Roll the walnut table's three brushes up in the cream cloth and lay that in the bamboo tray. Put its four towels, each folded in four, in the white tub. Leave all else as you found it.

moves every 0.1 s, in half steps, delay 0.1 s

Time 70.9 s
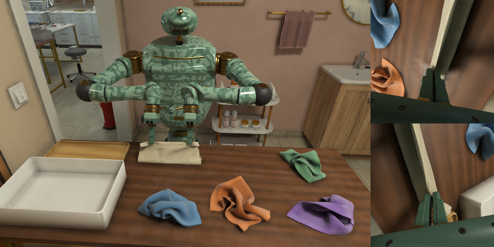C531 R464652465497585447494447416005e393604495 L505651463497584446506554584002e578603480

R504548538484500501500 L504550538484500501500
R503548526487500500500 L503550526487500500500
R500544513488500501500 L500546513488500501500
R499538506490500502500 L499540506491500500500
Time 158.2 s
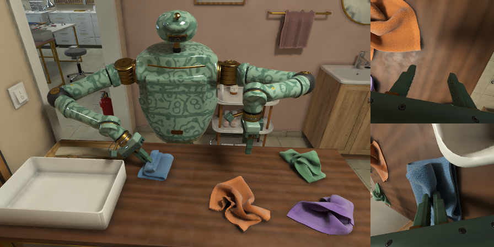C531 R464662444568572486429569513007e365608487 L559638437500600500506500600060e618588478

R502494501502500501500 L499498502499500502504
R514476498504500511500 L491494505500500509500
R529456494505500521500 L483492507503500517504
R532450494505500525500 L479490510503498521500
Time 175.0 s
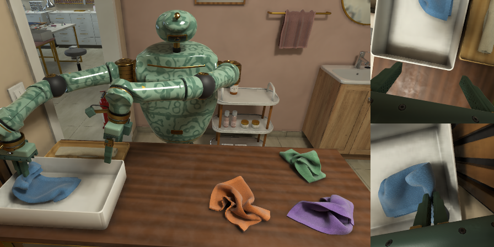C531 R359645408490599501401490505006e367591480 L439624415474597501509501600109e516579450

hold
hold
R528474494499502497500
R550452485499502493500
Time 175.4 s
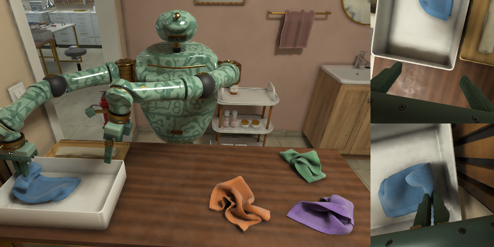C531 R359645408490600501401490505006e367590480 L439624415474597502509501600109e515579450

R554448486499500493500
R548456493
R542460496500500496500
R539462497500500496500
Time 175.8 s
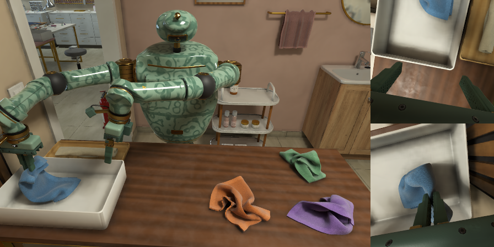C531 R370635406494600500400494506006e369586478 L439624415474597502509501600109e515579450

R541462498500498496500
R543460499500500496500
R541460498500500496500
R544460497501500494500
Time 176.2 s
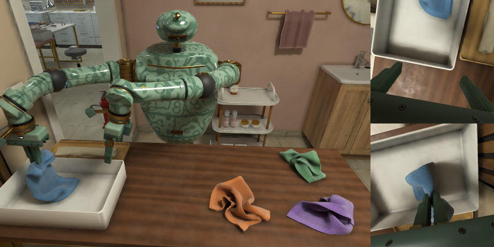C531 R379627406498600500400498506006e371582476 L439624415474597502509501600109e515579450

R558452495500500491500
R572440495498500490500
R578444496498500490500
R572456498500500491500
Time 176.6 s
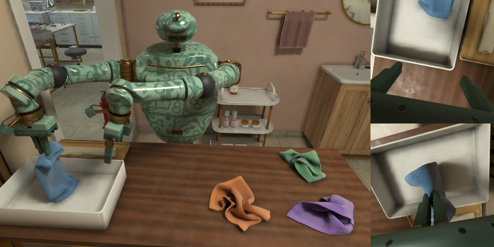C531 R391616405503600500400503506006e374576474 L439624414474597502509501600109e515579450

R560472496502500492500
R546482496501500494500
R528492498
R511496501
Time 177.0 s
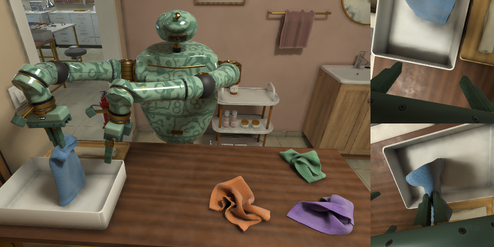C531 R403611404508600500400508506006e378573471 L439624414474597502509501600109e515579450

R502498501499500497500
hold
hold
hold
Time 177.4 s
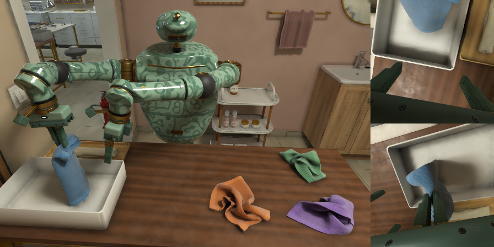C531 R404611404509600500401509506006e378574471 L439624415474597502509501600109e515579450

hold
hold
R485510499
R469520496
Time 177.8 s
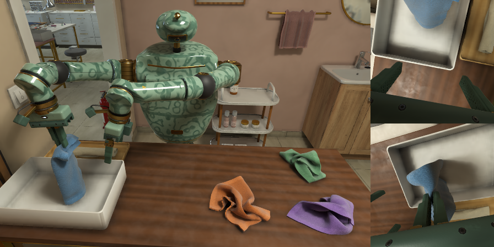C531 R404611404509600500401509506006e377574471 L439624415474597502509501600109e515579450

R456522498499500497500
R447518503500500496500
R443518507
R441522507
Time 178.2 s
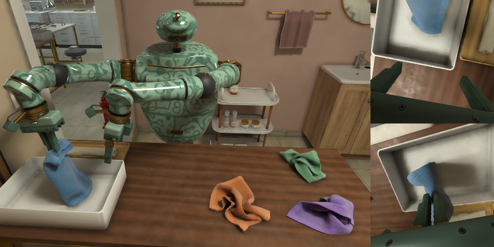C531 R393615403511599500401511506006e374578473 L439624414474597502509501600109e515579450

R439528506
R437532505
R437538507499500502500
R437546507498500504500
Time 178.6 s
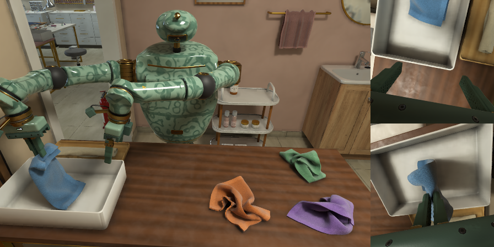C531 R380622404511599500401511506006e371582475 L439624414474597502509501600109e515579450

R438552507499500506500
R444554506500500509500
R446554505501500512500
R448556506500500513500
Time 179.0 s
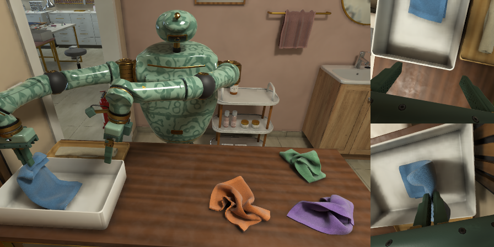C531 R367633405506600500400506506006e370588477 L439624415474597502509501600109e515579450

R454554506499500515500
R462548506499500515500
R479526503
R493508501500500504500
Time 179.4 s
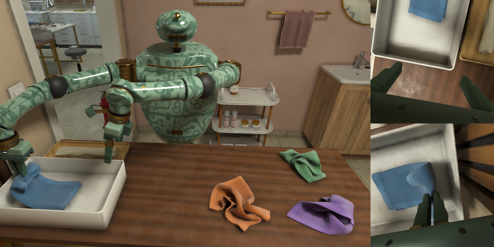C531 R358645406496600500400496506006e369592478 L439624415474597502509501600109e515579450

hold
R502498501
hold
hold
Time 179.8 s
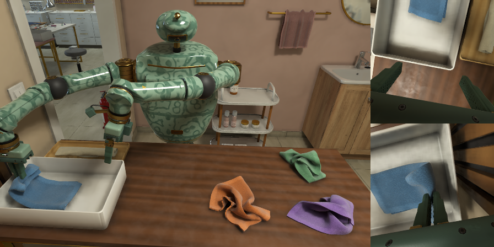C531 R358645406495600500400495506006e369592477 L439624415474597502509501600109e515579450

R502498501
hold
R502498501
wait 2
R500498500
R506498501500500500500
R528496498500500491500
R548496497498500481500
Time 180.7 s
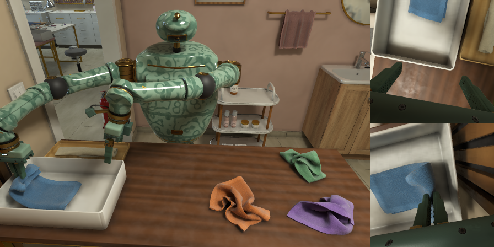C531 R359645405496600500400496506006e369592477 L439624415474597502509501600109e515579450

R560500496498500472500
R564504496498500468500
R567512495498500468500e501508498
R566518497498500468500
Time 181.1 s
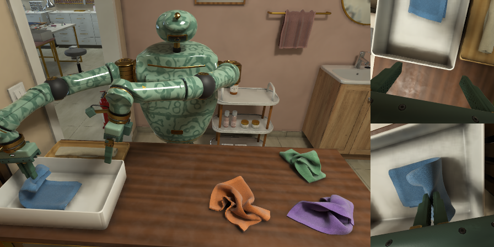C531 R372645404517599499402517506006e369594477 L439624415474597502509501600109e515579450

R563524498497500465500
R559530498496500467500
R550536498497500470500
R541536498498500472500
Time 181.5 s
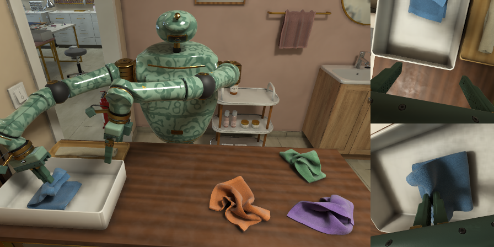C531 R385652404539592498408539505006e370599477 L439624415474597502509501600109e515579450

R528532498498502477500
R515526501497502483500
R506514501498500490500
hold
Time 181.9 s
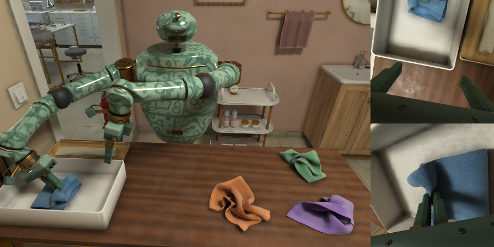C531 R390658404552585497415552505006e371604477 L439624414474597502509501600109e515579450

hold
hold
R496508503
R494518504
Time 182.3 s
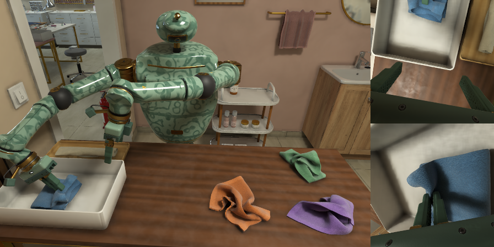C531 R390658404553585497415553505006e371604477 L439624415474597502509501600109e515579450

R493522501501500503500
R493518501501500507500
R495510502
hold
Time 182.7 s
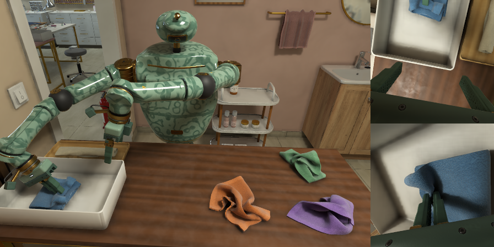C531 R389663404550586497414550505006e372605476 L439624414474597502509501600109e515579450

hold
hold
R499498502500500504512
R499494502500500509526
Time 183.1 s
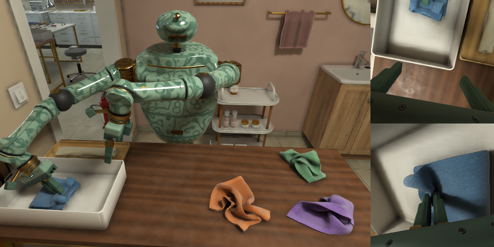C531 R388663404549587497413549505014e371605476 L439624415474597502509501600109e515579450

R497490501500500513500
R493488501503500517504
R490478502502500519500
R491472505501500521504
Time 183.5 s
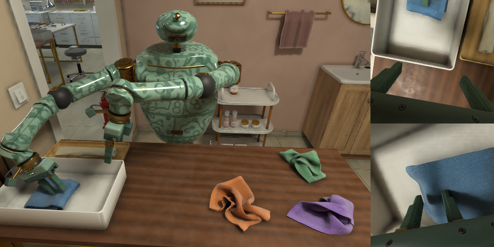C531 R387660404539592498408539505035e370602477 L439624414474597502509501600109e515579450

R491468505501500521500 L501498503
R491464505503500521510
R500450513503500521500
R508434524502500523510e485456517
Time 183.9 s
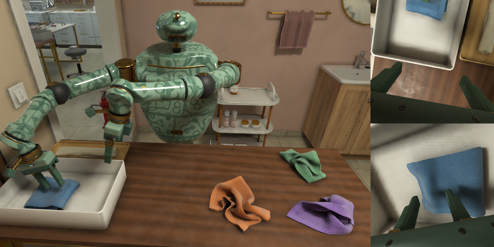C531 R385652405523597499403524506049e368597479 L439624414474597502509501600109e515579450

R512426530502500523500
R512424530502498523510
R513424529502498523500
R512430526503500521500
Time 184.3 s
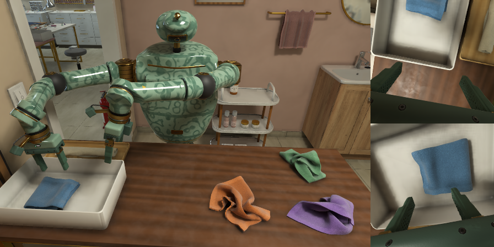C531 R387636411506600499400506505069e366587482 L439624415474597502509501600109e515579450

R506456519503500513500
R503482508
hold
hold
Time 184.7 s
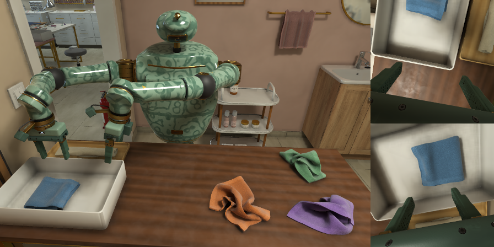C531 R388630414500600500400500506069e366584482 L439624415474597502509501600109e515579450

R535502497500486500497 L539504493499502497496
R566502493500472500494 L580510484499506493493e579496467
R582502487500464500500 L600516478499508493500e587494465
R580502486500464500496 L597514479499508493493e585500473
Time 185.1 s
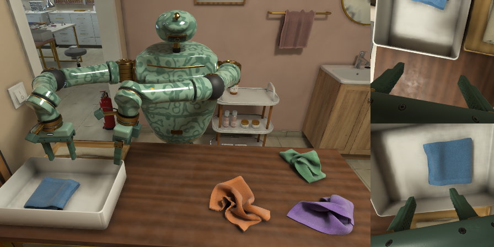C531 R399631412500600500401500489063e369584478 L452626412478597501512501599102e528579445

R576504491500466500500 L594514482500506491500e580504479
R576504491500466500497 L596514483500506491493
R579502490501464498500 L597514481500508491500
R579502490501464498497 L597514481499508493494
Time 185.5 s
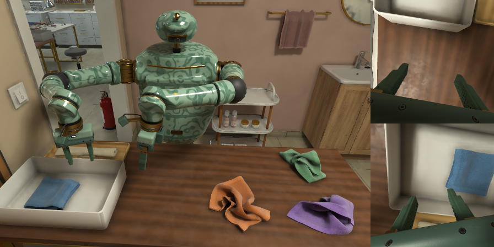C531 R416632410500600500407500463056e376585470 L472629408483599502517501599088e545580441

R577502489498466499500 L595514480497506492500
R577502489498466499496 L595514480498506490495
R576502491500464500500 L594514482500508491500
R576504491500464500500 L594514482500508491494
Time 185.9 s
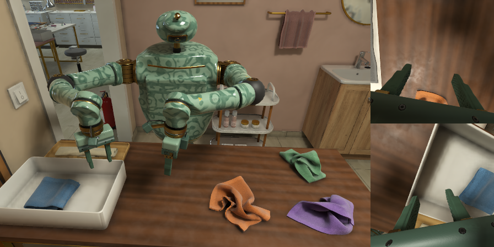C531 R432633408500600500420500440049e385586462 L493632404489599501522501597077e560582441

R577510489500466500500 L595512480500506491500
R574518490499466497500 L593512479499506493495
R572520489499464497500 L593514479497506492500
R572520489498464499496 L592514481498506490494
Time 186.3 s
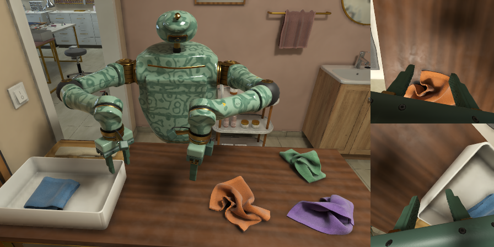C531 R448636406500600500438501421049e396589455 L513635399494600501527501596066e573584444

R572520489500464500500 L594512482500508491500
R572520489500464500500 L587512483499506493500e544502515
R572520489498464499500 L555508489498504495500
R572520489498464499500 L520500496
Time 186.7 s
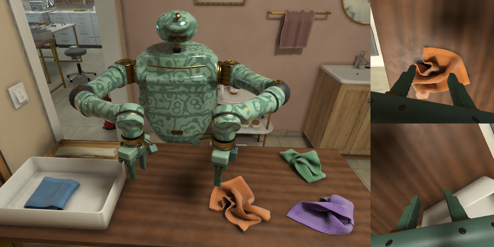C531 R464640403500600501462501408045e410593450 L530638396500600500531500595060e582585447

R572522491498464499500
R572520489498464499496
R573520487498464499500
R568518489498466499500
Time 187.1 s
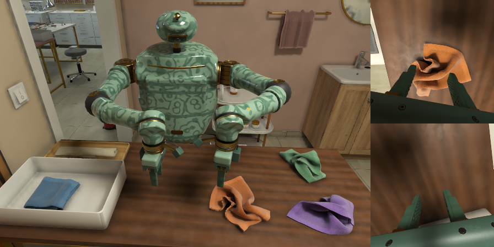C531 R480645401500600501488501401041e425597448 L530638396500600500532500595060e582585447

R543512494498478499500
hold
hold
hold
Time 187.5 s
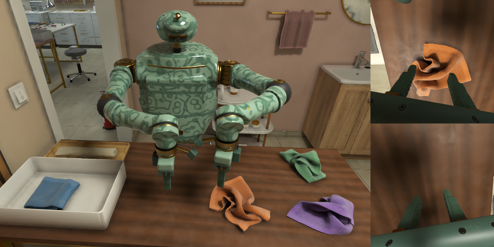C531 R485647400500600500498500400041e431598448 L530638396500600500531500595060e582585447

hold
hold
B500503500
R499498502 B501513500
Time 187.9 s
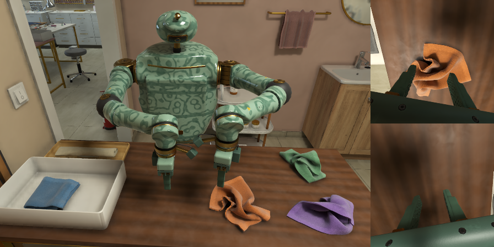C531 R485647400500600500498500400041e431598448 L530638396500600500531500595060e582585447

B502527500
B502540500
B502548500
B503551500
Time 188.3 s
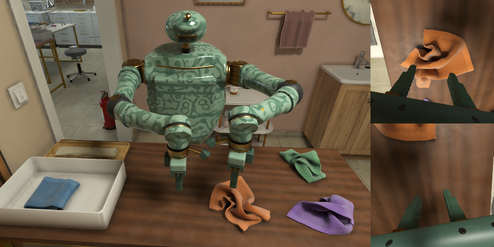C531 R501647398500600500498500400041e446598446 L546638394500600500531500595060e597585445

B503548500
B503541500
B502531500
B501518500
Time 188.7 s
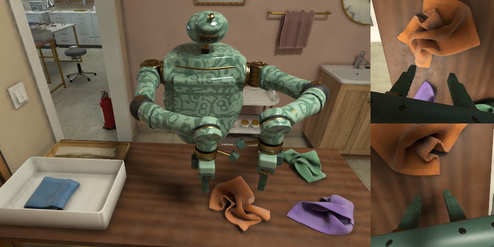C531 R518647396500600500498500400041e461598444 L563638392500600500531500595060e612585443

hold
hold
hold
hold
